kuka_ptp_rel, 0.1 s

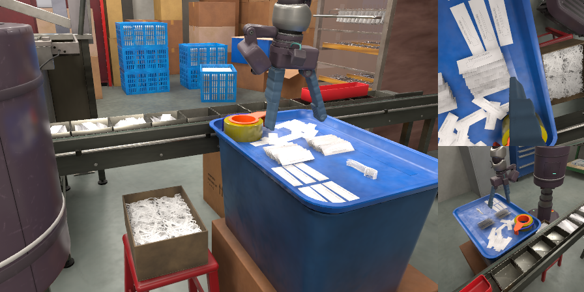R joints 29 22 6 15 1 18 -78, 540 -327 806, 3 11 -99, -61 79 7, 116. Torso joints 221. Camera -232 -494 1056, 86 34 -37, 37 -93 1

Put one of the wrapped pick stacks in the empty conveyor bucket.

PTP_REL {A1 6.28, A2 0.31, A3 -4.87, A4 -0.50, A5 4.07, A6 0.39, A7 -0.37}
SET_torso({t1 -1.5})
